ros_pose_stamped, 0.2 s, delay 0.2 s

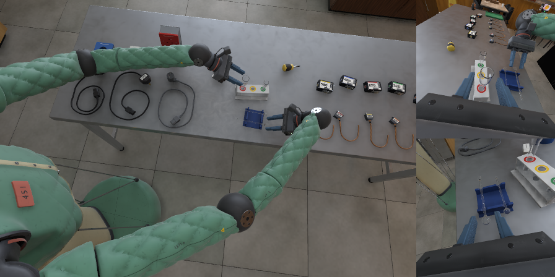R 935 -218 40, -49 57 -66, 76 65 0, 40. L 938 7 126, 56 -67 -49, -77 -64 0, 48. Camera 474 -334 995, 20 23 -95, 79 -61 2
right_pose: {position: {x: 0.9349, y: -0.2182, z: 0.0397}, orientation: {x: -0.379, y: -0.828, z: -0.174, w: 0.376}}
right_gripper: {position: 0.0400}
left_pose: {position: {x: 0.9384, y: 0.0067, z: 0.1262}, orientation: {x: 0.781, y: -0.365, z: 0.460, w: 0.213}}
left_gripper: {position: 0.0480}

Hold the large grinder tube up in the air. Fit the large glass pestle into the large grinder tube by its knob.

right_pose: {position: {x: 0.9313, y: -0.2134, z: 0.0208}, orientation: {x: -0.378, y: -0.827, z: -0.174, w: 0.377}}
left_pose: {position: {x: 0.9533, y: -0.0114, z: 0.1075}, orientation: {x: 0.781, y: -0.365, z: 0.460, w: 0.213}}
